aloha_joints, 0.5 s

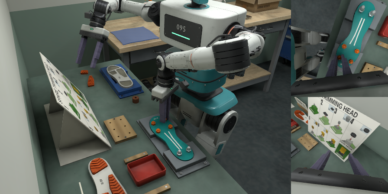R joints 46 87 -33 134 -98 69 28, 437 -301 193, 54 19 -82, 34 -94 0, 76. L joints 107 24 -117 129 -91 65 -152, 299 82 42, 0 0 -100, 96 29 0, 16. Torso joints 380. Base. Camera 873 688 702, -51 -65 -55, -78 62 -1
[1.862, 0.425, -2.046, 2.252, -1.582, 1.132, -2.657, 0.12, 0.801, 1.527, -0.581, 2.337, -1.716, 1.205, 0.483, 0.60, 0.380, 0.000, 0.000, 0.000]

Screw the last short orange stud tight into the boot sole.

[1.859, 0.424, -2.040, 2.252, -1.577, 1.139, -2.854, 0.24, 0.800, 1.527, -0.581, 2.338, -1.716, 1.204, 0.483, 0.60, 0.380, 0.000, 0.000, 0.000]
